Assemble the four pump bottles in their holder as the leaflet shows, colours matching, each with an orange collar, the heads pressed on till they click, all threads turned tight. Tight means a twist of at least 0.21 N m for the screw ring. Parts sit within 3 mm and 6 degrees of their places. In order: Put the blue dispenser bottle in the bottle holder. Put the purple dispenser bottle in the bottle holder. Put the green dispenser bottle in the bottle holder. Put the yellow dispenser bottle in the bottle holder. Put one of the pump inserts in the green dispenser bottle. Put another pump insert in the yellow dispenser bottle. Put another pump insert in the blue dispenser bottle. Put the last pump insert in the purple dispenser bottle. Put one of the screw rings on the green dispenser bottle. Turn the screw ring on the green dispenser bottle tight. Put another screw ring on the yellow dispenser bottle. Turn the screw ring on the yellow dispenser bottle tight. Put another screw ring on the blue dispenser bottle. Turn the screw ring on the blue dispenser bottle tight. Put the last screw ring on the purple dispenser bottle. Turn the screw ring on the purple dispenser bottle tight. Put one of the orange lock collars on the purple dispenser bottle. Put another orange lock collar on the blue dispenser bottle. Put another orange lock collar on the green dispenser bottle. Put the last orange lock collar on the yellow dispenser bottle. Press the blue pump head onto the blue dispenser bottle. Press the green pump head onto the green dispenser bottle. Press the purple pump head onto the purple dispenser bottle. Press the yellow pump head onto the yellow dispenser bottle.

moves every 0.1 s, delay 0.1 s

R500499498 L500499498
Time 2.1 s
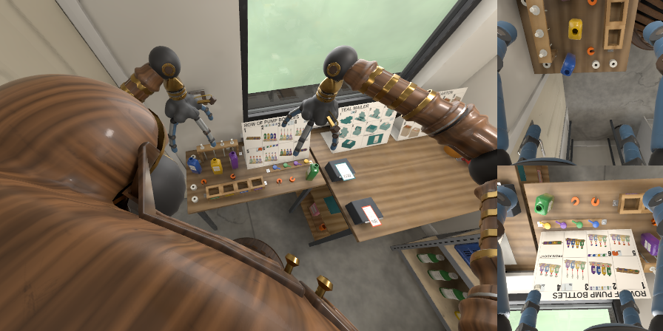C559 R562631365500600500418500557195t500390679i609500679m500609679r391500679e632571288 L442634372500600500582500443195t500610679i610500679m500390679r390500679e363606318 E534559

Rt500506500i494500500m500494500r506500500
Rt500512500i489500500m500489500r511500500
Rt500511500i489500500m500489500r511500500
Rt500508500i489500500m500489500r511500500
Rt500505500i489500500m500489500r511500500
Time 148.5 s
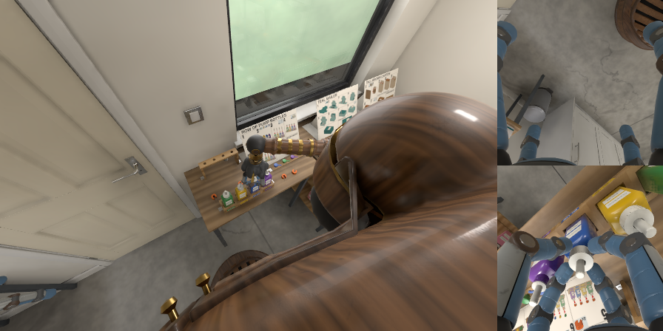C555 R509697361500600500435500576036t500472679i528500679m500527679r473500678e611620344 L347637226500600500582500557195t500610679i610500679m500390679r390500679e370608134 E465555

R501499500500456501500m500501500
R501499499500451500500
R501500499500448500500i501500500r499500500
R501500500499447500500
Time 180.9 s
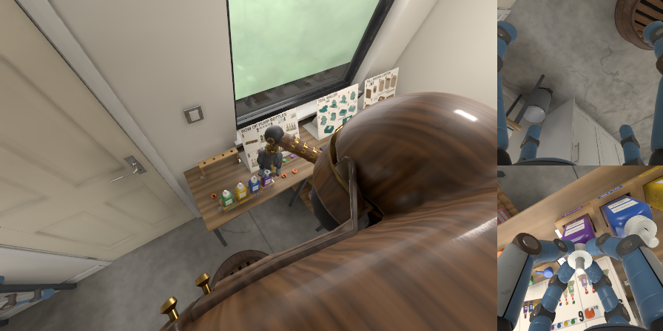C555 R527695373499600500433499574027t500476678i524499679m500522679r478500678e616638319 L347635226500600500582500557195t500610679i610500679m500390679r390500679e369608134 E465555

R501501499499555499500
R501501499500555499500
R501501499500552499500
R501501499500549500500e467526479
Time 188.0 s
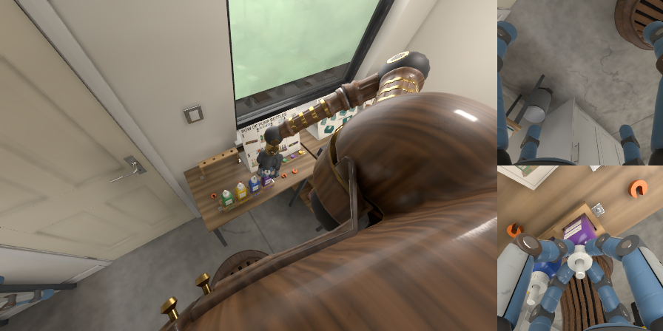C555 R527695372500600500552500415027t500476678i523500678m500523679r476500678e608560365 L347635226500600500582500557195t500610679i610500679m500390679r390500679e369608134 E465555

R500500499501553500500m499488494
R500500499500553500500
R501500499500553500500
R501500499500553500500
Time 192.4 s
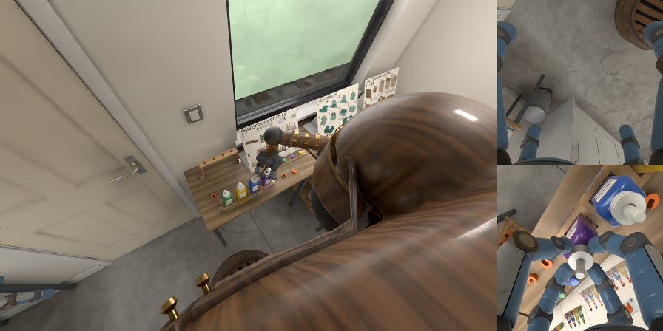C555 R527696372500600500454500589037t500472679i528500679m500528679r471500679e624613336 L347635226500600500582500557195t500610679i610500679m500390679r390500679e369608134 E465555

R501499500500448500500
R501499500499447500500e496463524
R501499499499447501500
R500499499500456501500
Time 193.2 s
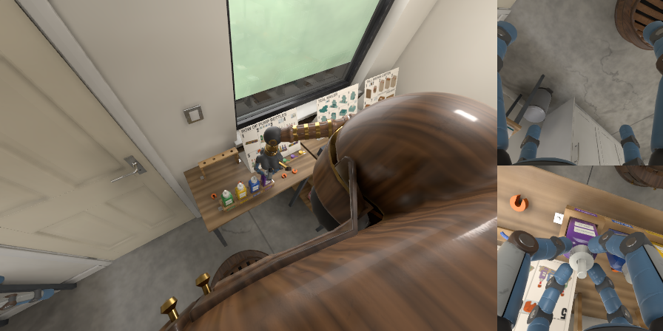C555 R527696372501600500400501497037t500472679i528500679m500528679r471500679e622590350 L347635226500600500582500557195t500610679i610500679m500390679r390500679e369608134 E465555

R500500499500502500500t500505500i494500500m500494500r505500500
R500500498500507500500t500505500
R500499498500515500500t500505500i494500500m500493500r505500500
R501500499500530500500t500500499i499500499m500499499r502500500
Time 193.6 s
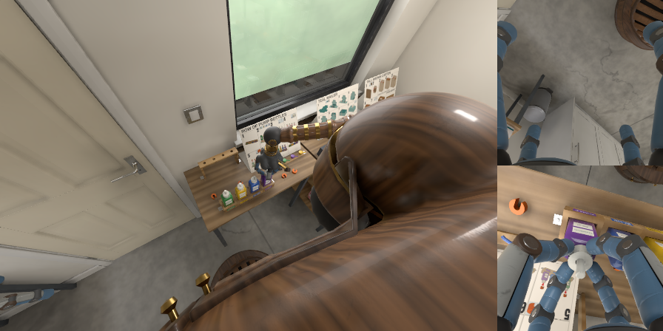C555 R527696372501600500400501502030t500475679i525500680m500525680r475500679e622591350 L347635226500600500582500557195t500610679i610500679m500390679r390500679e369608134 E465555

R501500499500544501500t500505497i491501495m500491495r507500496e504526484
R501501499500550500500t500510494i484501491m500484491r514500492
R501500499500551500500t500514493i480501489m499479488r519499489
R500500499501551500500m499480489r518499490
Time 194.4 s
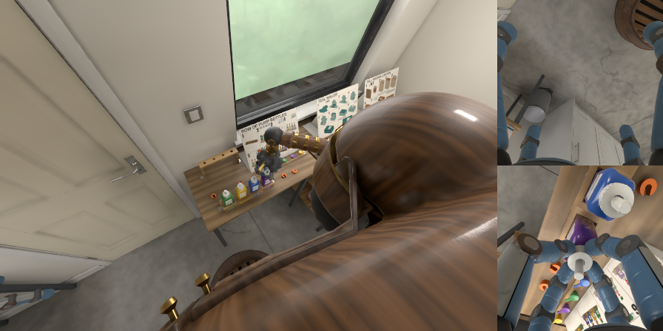C555 R527696372500600499482501598026t500477678i523499678m501523679r477500678e623618333 L347635226500600500582500557195t500610679i610500679m500390679r390500679e369608134 E465555

R501500499500526500500
R501500500500521500500i481503490m497480490r517497491e499499502
R501500500500520499500e500495505
R501500499500520499500i481505490m494480489r517495491
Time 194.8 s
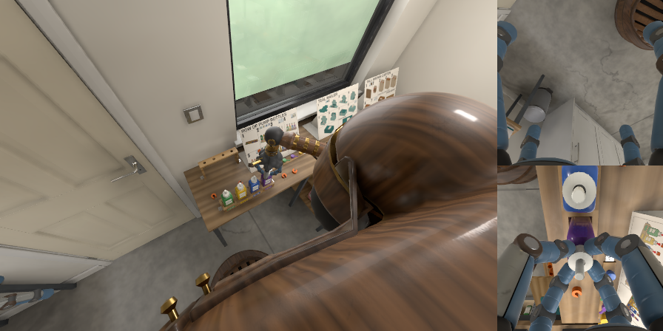C555 R527696372500600500532500595026t500477678i523498679m503523679r478502678e622624328 L347635226500600500582500557195t500610679i610500679m500390679r390500679e369608134 E465555

R500500499500521500500e499502499
R501500499500521500500i481507490m492480489r516493491e502494504
R501500499500519500500
R501500499500513500500i480509490m490480490r516491492
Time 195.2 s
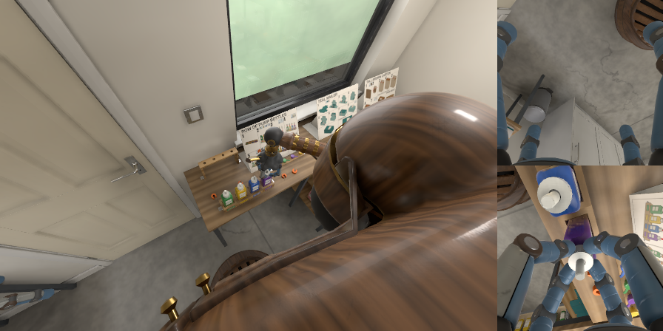C555 R527697372500600500558500581026t500477678i523496679m505523679r478503677e622624328 L347635226500600500582500557195t500610679i610500679m500390679r390500679e369608134 E465555

hold
Ri480511489m488480489r516488491
hold
Rt501509495i485504492m496485492r512496493
Rt500503499i495503498m497495498r504497498
Rt500499500i501500500m500501500r499500500
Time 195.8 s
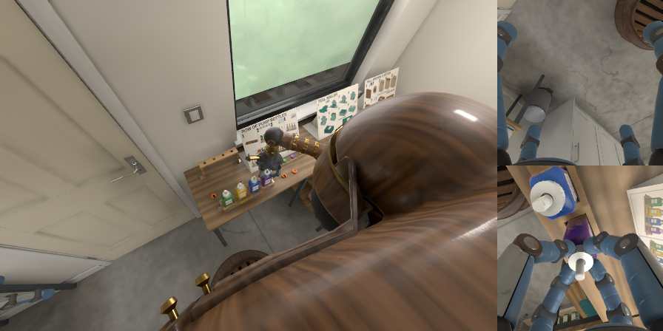C555 R527697372500600500563500577026t500477678i523496679m505523679r478504678e621625327 L347635226500600500582500557195t500610679i610500679m500390679r390500679e369608134 E465555

R501500500500501500500t500499500i501501500m499501500r498499500
R501498500t500498500i501501500m499502500r498499500
R501489499t500498500i502501500m499502500r498499500e502493506
R502478500t500495500i506502500m498507500r495499500e506479514
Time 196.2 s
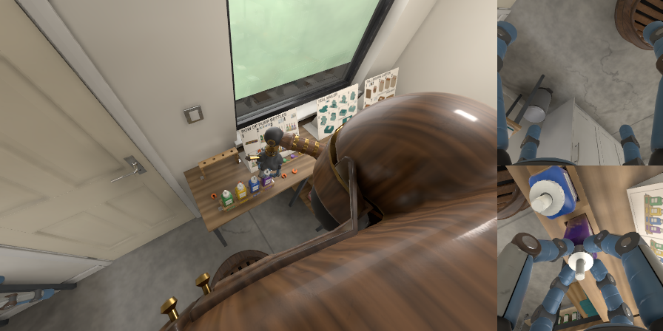C555 R527696372500600500564501577031t500475679i525495679m506525679r476505678e621625327 L347635226500600500582500557195t500610679i610500679m500390679r390500679e369608134 E465555

R509469503t500489500i511503500m496511500r489498501e512466516
R518466508t500485500i515503500m496515500r484497501e515467508
R530475514500499500500t500489500m497512500e519475494
R541490519i507502500m498507500r492498500e520482484
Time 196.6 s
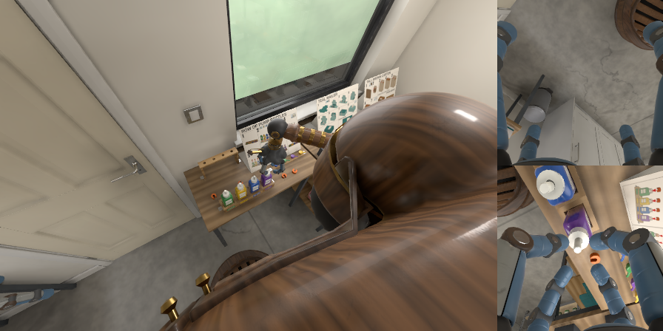C555 R530686373500600500564500577047t500466679i533498679m503533679r468503678e626613332 L347635226500600500582500557195t500610679i610500679m500390679r390500679e369608134 E465555

R546510522500499500500r497499500e518490479
R545528521500498500500e513497479
R537542517500498500500e507505483
R527550513501498500500e504492499
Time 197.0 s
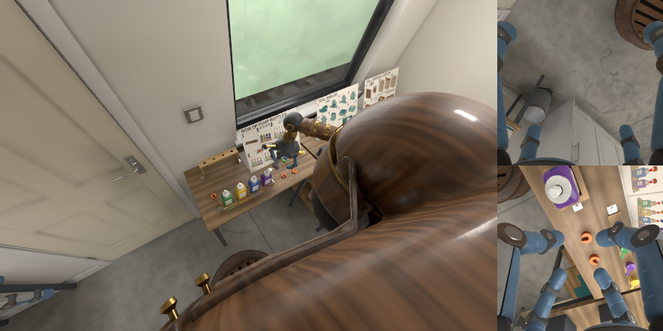C555 R549688383500600500562500578064t500458679i542500679m500542679r458500679e634609323 L347635226500600500582500557195t500610679i610500679m500390679r390500679e369608134 E465555

R518555509e501482514
R512553505501499499500e496495512
R507543501e493511503
R503529499
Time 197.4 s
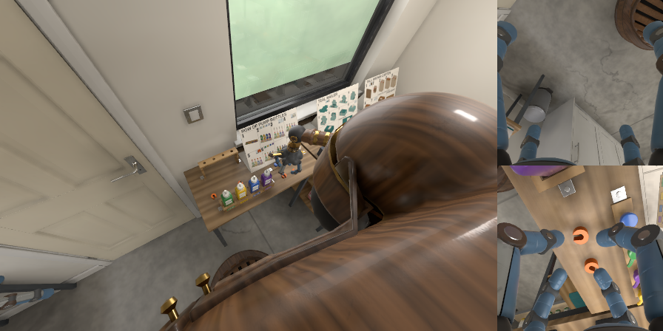C555 R558711387501600500561500580065t500458679i542500679m500542679r458500679e634606326 L347635226500600500582500557195t500610679i610500679m500390679r390500679e369607134 E465555

R501515498
hold
hold
hold
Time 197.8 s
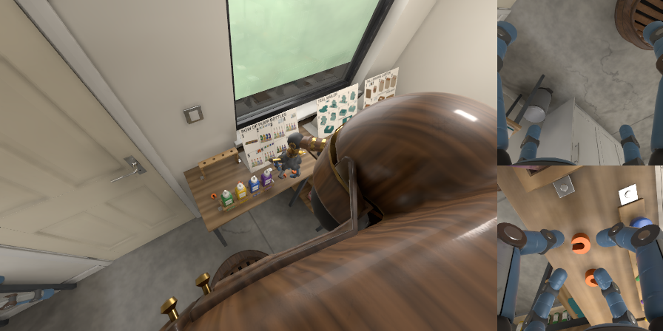C555 R559719387501600500560500580065t500458679i542500679m500542679r458500679e632610325 L347635226500600500582500557195t500610679i610500679m500390679r390500679e369608134 E465555

hold
hold
R500507500500499501500t500505500i495500500m500494500r505500500
R500514500500498501500
R499517500t500505500i495500500m500494500r505500500
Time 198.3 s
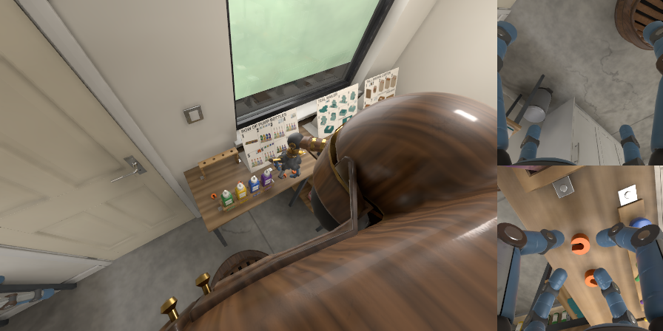C555 R559720387500600500560500580062t500459679i541500679m500541679r459500679e632611325 L347635226500600500582500557195t500610679i610500679m500390679r390500679e369608134 E465555

R499517499t500505500i495500500m500494500r505500500
R501514499t500505500i495500500m500494500r505500500
R501509499t500505500i495500500m500494500r505500500
R500504499t500505500i495500500m500494500r505500500
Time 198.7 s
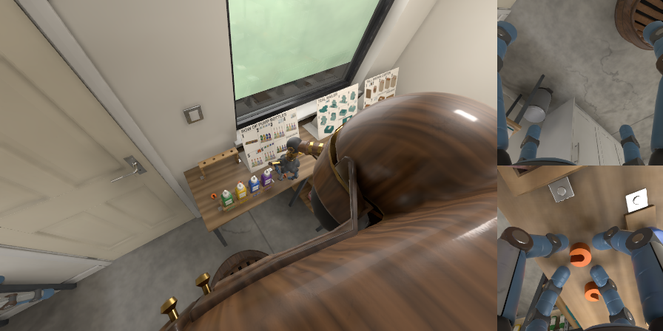C555 R558728387500600500559500581047t500466679i535500679m500533679r466500679e630615325 L347635226500600500582500557195t500610679i610500679m500390679r390500679e369608134 E465555

Rt500505500i495500500m500494500r505500500
Rt500505500i495500500m500494500r505500500
Rt500505500i494500500m500494500r505500500
Rt500505500i494500500m500494499r505500500
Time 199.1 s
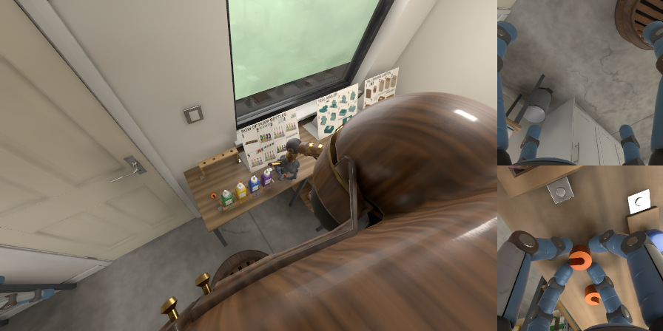C555 R558729387500600500559500581034t500473679i529500679m500526679r471500679e630615325 L347635226500600500582500557195t500610679i610500679m500390679r390500679e369608134 E465555

Rt500505500i494500500m500493499r505500500
Rt500500499i494500500m500499499r506500500
Rt500502499i498500499m500497498r502500499
Rt500506498i494500497m500492496r506500497
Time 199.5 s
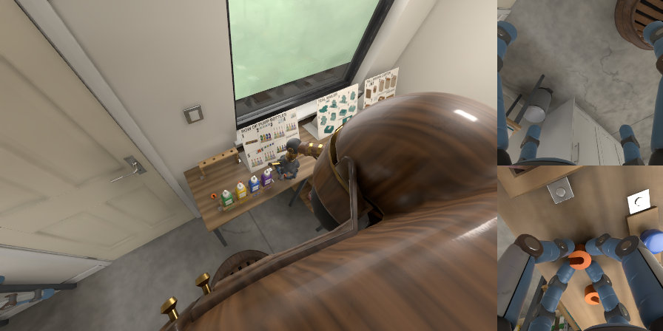C555 R558729387500600500559500581028t500475680i524500680m500524680r476500680e630615325 L347635226500600500582500557195t500610679i610500679m500390679r390500679e369608134 E465555

Rt500509496i490500494m500487494r510500494
Rt500510495i487500493m500485493r512499493
hold
R501498500r511499495
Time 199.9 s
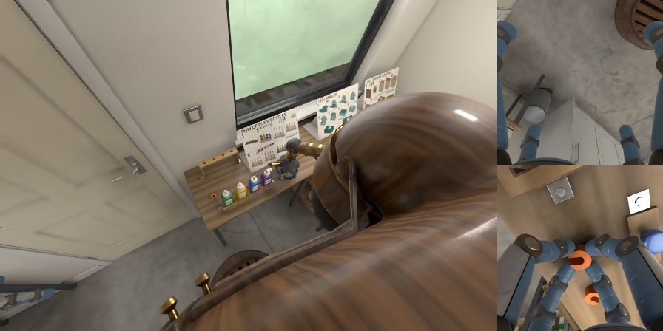C555 R558729387500600500559500581026t500476679i523500679m501523679r477501679e630615325 L347635226500600500582500557195t500610679i610500679m500390679r390500679e369608134 E465555

R500488499r511500495e503492503
R499476498e506486504
R495463497500498500500e508481504
R490454495500496500500e508477506
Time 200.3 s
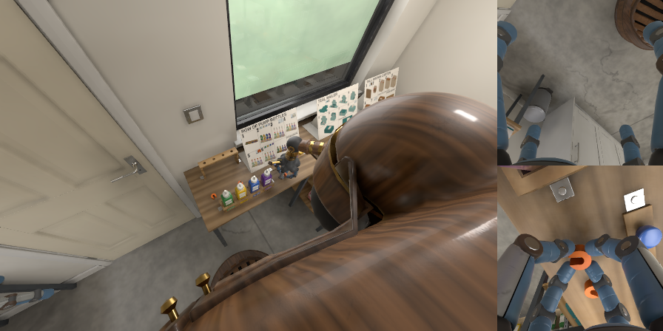C555 R558724387500600500559500581026t500477679i522500679m500522679r477500679e631612325 L347635226500600500582500557195t500610679i610500679m500390679r390500679e369608134 E465555

R483450491499494500500e506476509
R478450489499492500500e503476513
R474452487499490500500e500477516
R471454485499489500500e496479519
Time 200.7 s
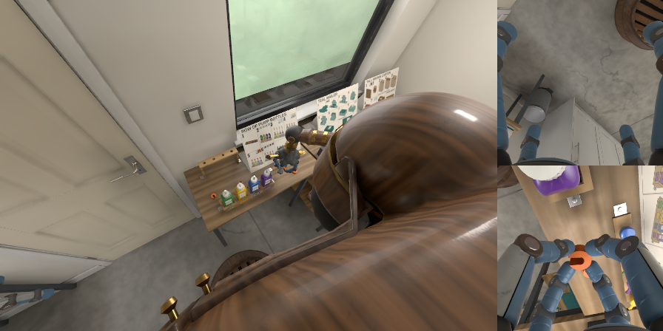C555 R551703384500600501552500586026t500477679i522500679m500522679r477500679e634602328 L347635226500600500582500557195t500610679i610500679m500390679r390500679e369608134 E465555

R467457483499490500500e492483522
R464461482499492500500e488486525
R465470482499494500500
R469479484500496500500
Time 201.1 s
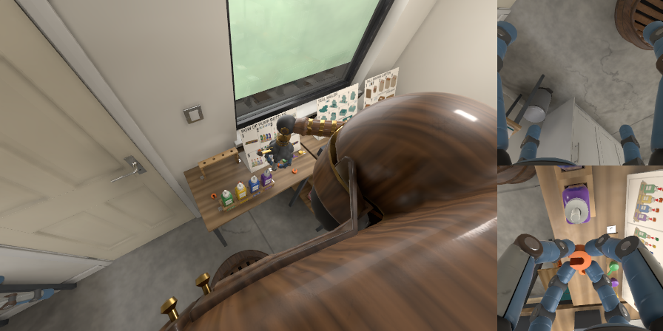C555 R539686378500600500540500592026t500477679i522500679m500522679r477500679e631594337 L347635226500600500582500557195t500610679i610500679m500390679r390500679e369607134 E465555

R478493488
R487503493499499500500
R495505496
hold
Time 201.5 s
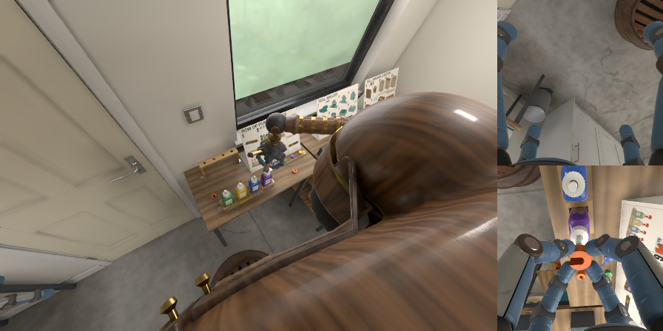C555 R527680373500600500535500594026t500477679i522500679m500522679r477500679e626595344 L347635226500600500582500557195t500610679i610500679m500390679r390500679e369608134 E465555

R501500499500500501500
hold
R501500500
R501505500501503500500
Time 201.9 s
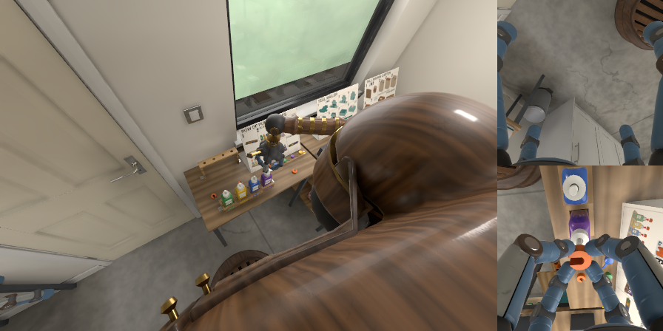C555 R527680372500600500535500594026t500477679i522500679m500522679r477500679e626595344 L347635226500600500582500557195t500610679i610500679m500390679r390500679e369608134 E465555

R502512500501506499500
R502514499
R501513499e497505501
R501513499e497504501
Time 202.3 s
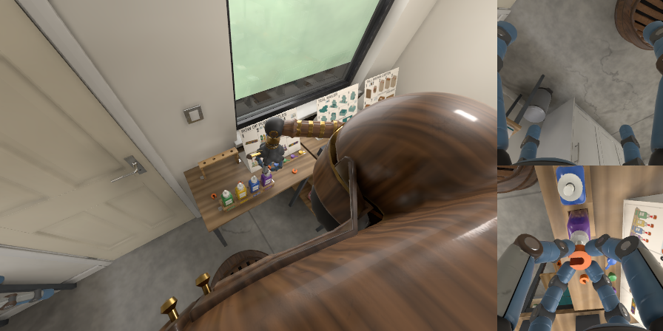C555 R527685373501600500540499592026t500477679i522500679m500522679r477500679e625598343 L347635226500600500582500557195t500610679i610500679m500390679r390500679e369608134 E465555

R500513499e498506500
R500511499
R501508499
R501504500
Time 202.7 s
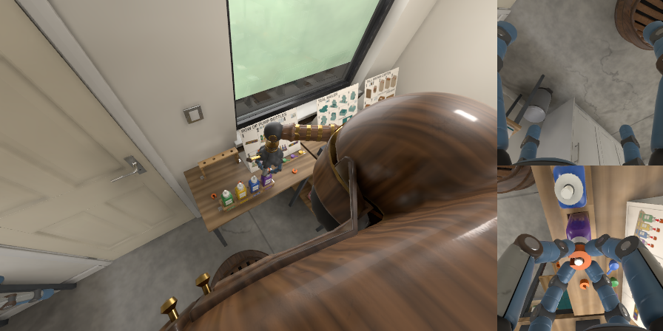C555 R527690372501600500540499592026t500477679i522500679m500522679r477500679e625600343 L347635226500600500582500557195t500610679i610500679m500390679r390500679e369607134 E465555

hold
R501500499500501500500i488498494m499487494
hold
hold
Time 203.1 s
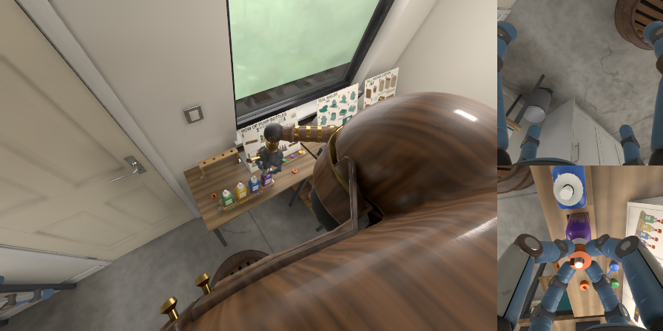C555 R527691373501600500540499592026t500477679i522500679m500523679r477501679e624601343 L347635226500600500582500557195t500610679i610500679m500390679r390500679e369607134 E465555

Rt500507497i491499496m500490495r508500496
Rt500502499i497500499m500496499r503500499
Rt500499500i501500500m500501500r499500500
Rt500499500i501500500m500501500r499500500
Rt500498500i502500500m500502500r498500500
Rt500498500i502500500m500502500r498500500
Rt500494500i506500500m500507500r494500500
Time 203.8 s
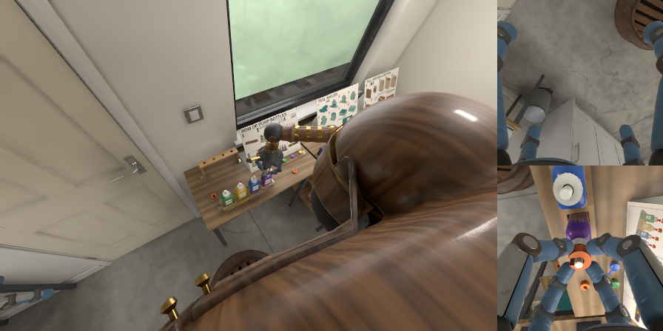C555 R527691373501600500541499591030t500475679i524500679m500525680r475501679e625601342 L347635226500600500582500557195t500610679i610500679m500390679r390500679e369607134 E465555

Ri506500500
Rm500505500
hold
Rm500501499
hold
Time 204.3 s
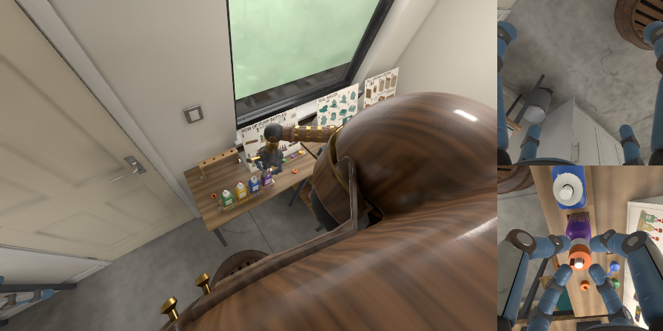C555 R527691372501600500541499591043t500469679i531500679m500531679r469501679e624601342 L347635226500600500582500557195t500610679i610500679m500390679r390500679e369607134 E465555

hold
R501489500500498500500t500496500i505500500m500504500r495499500
R502478500500495500500t500490500i511500500m500510500r489499500
R509475503500492500500t500490500m500510500
R518480508500487500500r493500500
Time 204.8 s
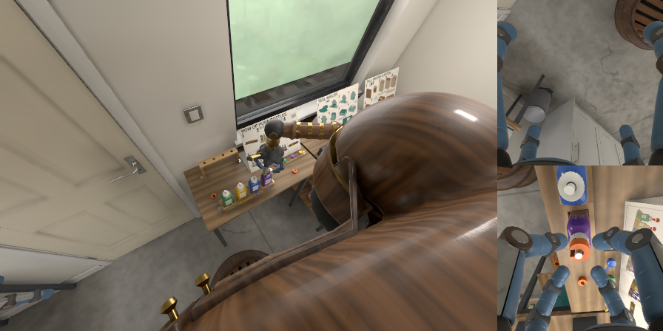C555 R528685373501600501536499593056t500462679i538500679m500537679r463500679e625598343 L347635226500600500582500557195t500610679i610500679m500390679r390500679e369607134 E465555

R530490514500478500500e517470491
R540499518500470500500e519467487
R540505518499465500500e516471488
R535509516499462500500e511476492
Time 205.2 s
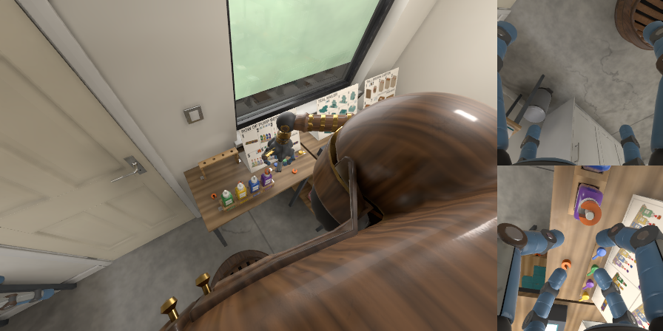C555 R541682379501600501500499600065t500458679i542500679m500542679r458500679e632586339 L347635226500600500582500557195t500610679i610500679m500390679r390500679e369608134 E465555

R530511514500460500500e507480495
R528512513500460500500e506482496
R525513511500459500500e503484499
R524513511500459500500e501482502
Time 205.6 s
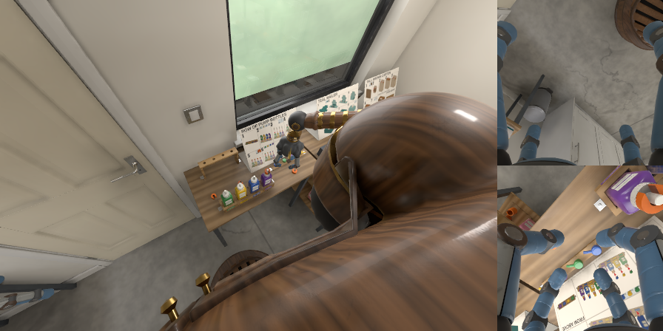C555 R554688386500600500443500582065t500458679i542500679m500542679r458500679e636577336 L347635226500600500582500557195t500610679i610500679m500390679r390500679e369608134 E465555

R524515511500459500500e497479507
R524517511500459500500e497485506
R524520510500460500500e497493505
R525524510500461500500e498501503
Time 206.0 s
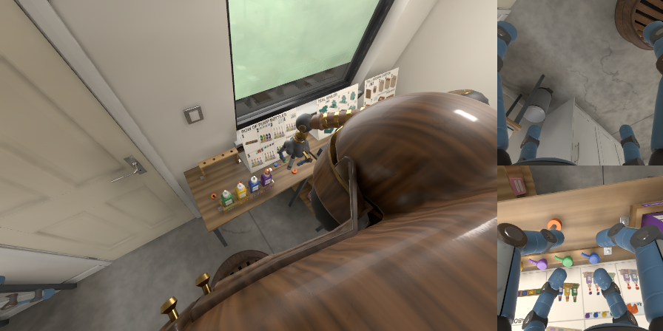C555 R564696391500600499405500533065t500458679i542500679m500542679r458500679e635570338 L347636226500600500582500557195t500610679i610500679m500390679r390500679e369608134 E465555

R525529511501462500500e496506505
R524537510501466500500e495515505
R520542508501472500500e493521507
R512535505500481500500
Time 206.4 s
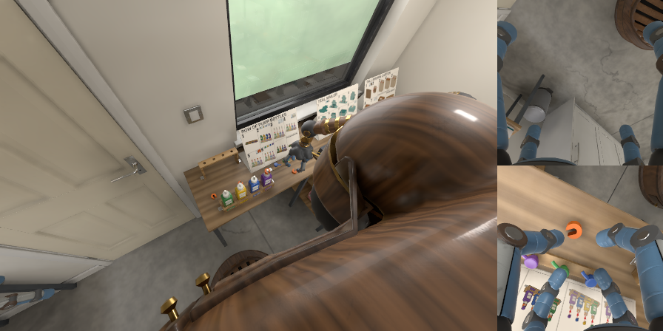C555 R574708395500600499401500484065t500458679i542500679m500542679r458500679e634573340 L347635226500600500582500557195t500610679i610500679m500390679r390500679e369608134 E465555

R505524501501489500500
R501511499501495500500
hold
hold
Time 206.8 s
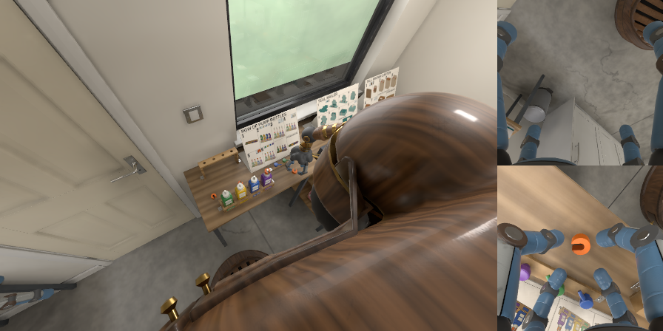C555 R577719396499600499407499464065t500458679i542500679m500542679r458500679e632579341 L347635226500600500582500557195t500610679i610500679m500390679r390500679e369607134 E465555

hold
hold
hold
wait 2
R500507499t500505499i495500499m500496500r504500500
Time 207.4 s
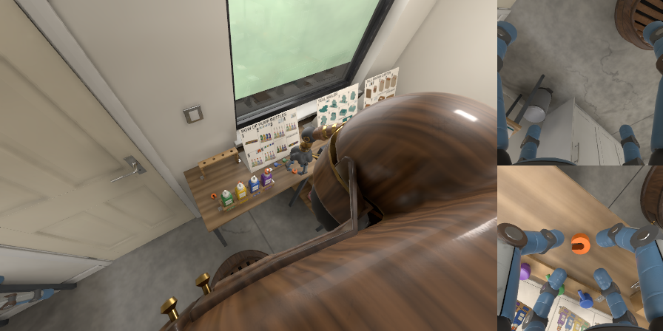C555 R577719396500600500406499465065t500458679i542500679m500542679r458500679e632579341 L347635226500600500582500557195t500610679i610500679m500390679r390500679e369608134 E465555

R500514499501500499500t500506499i494500499m500495500r505500500
R499517499t500506500i494500500r505500500
R500517499t500504500i495500500m500495500r505500500
R500514499t500504500i495500500m500495500r505500500
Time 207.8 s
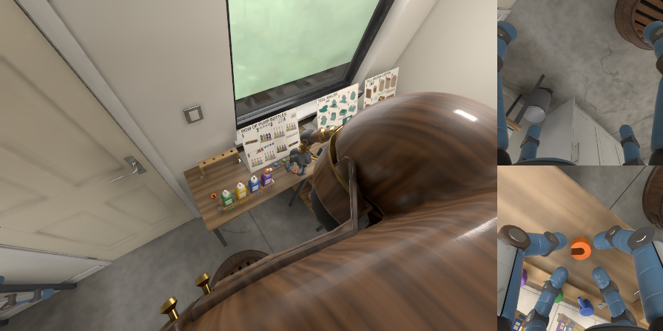C555 R577724397500600500406500465055t500463679i537500679m500538679r462500679e630583342 L347635226500600500582500557195t500610679i610500679m500390679r390500679e369608134 E465555

R500509499t500505500i495500500m500495500r505500500
Rt500505500i495500500m500495500r505500500
Rt500505500i495500500m500495500r505500500
R500499499t500505500i495500500m500495500r506500500
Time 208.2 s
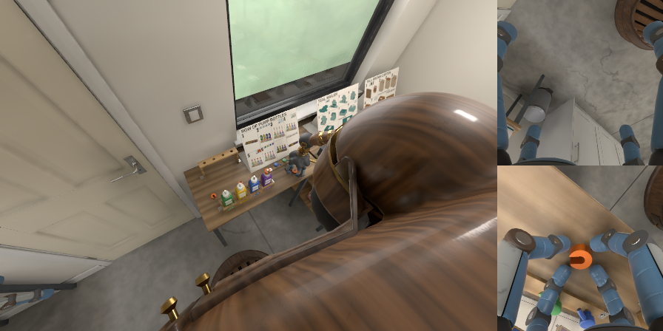C555 R577729396500600500406500465045t500468679i532500679m500533679r467500679e629586342 L347635226500600500582500557195t500610679i610500679m500390679r390500679e369608134 E465555

Rt500505500i495500500m500495500r506500500
Rt500505500i495500500m500495500r506500500
Rt500505500i494500500m500495500r506500500
Rt500505500i494500500m500495500r506500500
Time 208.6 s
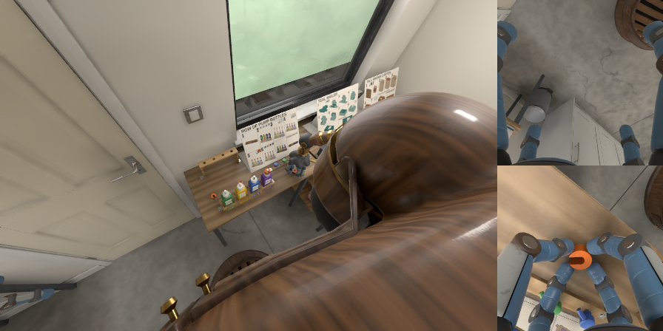C555 R577729396500600500406501465031t500476679i525500679m500527679r475500679e629586342 L347635226500600500582500557195t500610679i610500679m500390679r390500679e369608134 E465555

Rt500501499i497500498m500497498r503500498
Rt500504497i493500495m500493496r508500495
Rt500507496i488500493m500489494r512500493
Rt500508496m500488494r512500494
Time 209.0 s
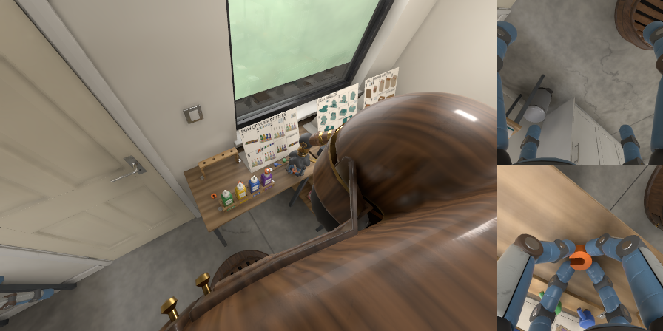C555 R577729396500600500406500465027t500477679i523500679m500524679r477500679e629586342 L347635226500600500582500557195t500610679i610500679m500390679r390500679e369608134 E465555

hold
R500497499
R500486499500501500500
R498473498500503500500e505480499
R492459494500509500500e507471498
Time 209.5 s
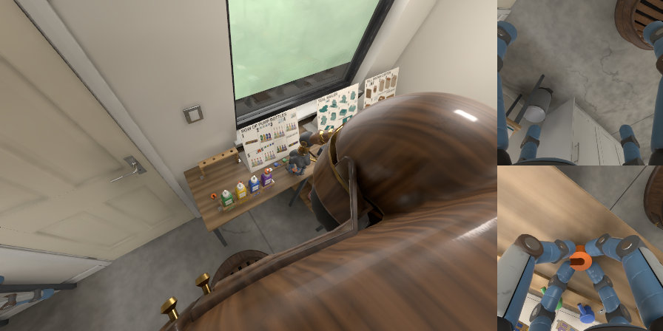C555 R577726396500600500406501465026t500478678i523500679m500524678r477500679e630585342 L347635226500600500582500557195t500610679i610500679m500390679r390500679e369607134 E465555

R484449490500517500500e508471495
R476447487500525500500e508473494
R470450484500531501500e505483495
R468458482499534501500e506498492
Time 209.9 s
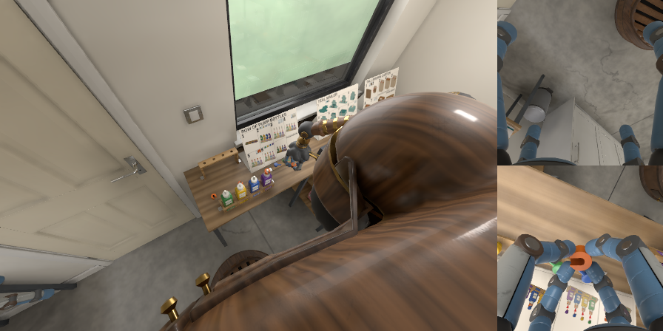C555 R568704392501600501400501495026t500478678i523500679m500524678r477500679e634572340 L347635226500600500582500557195t500610679i610500679m500390679r390500679e369607134 E465555

R469465483499536501500
R470471483499538501500
R470475484499539500500
R470478484499539500500
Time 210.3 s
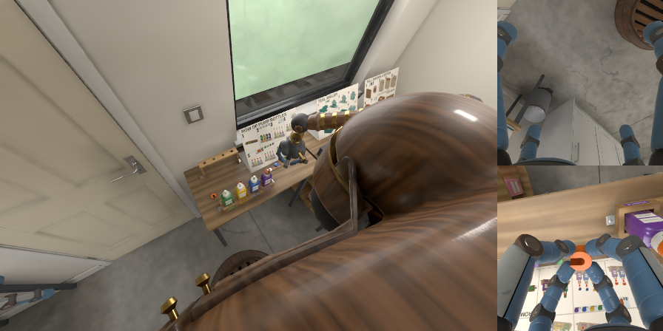C555 R555689385500600501413500548026t500478678i523500679m500524678r477500679e636572337 L347635226500600500582500557195t500610679i610500679m500390679r390500679e369608134 E465555

R469480484500539501500e494513506
R470481483500538501500e492512508
R468482482499537500500
R466484481499536500500
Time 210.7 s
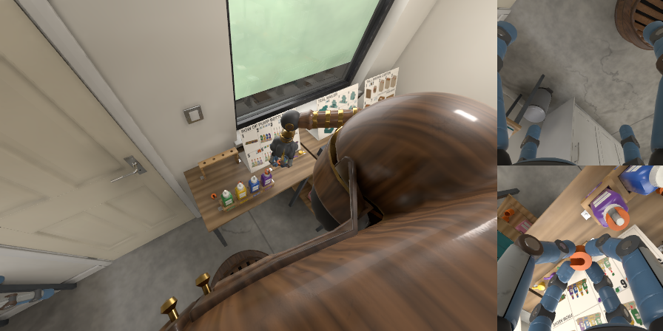C555 R541680378500600501454500589026t500478678i523500679m500524678r477500679e634577339 L347635226500600500582500557195t500610679i610500679m500390679r390500679e369608134 E465555

R462485480500535500500
R456487477500534500500
R453491475500531500500e469526527
R454500475500524500500e466526527
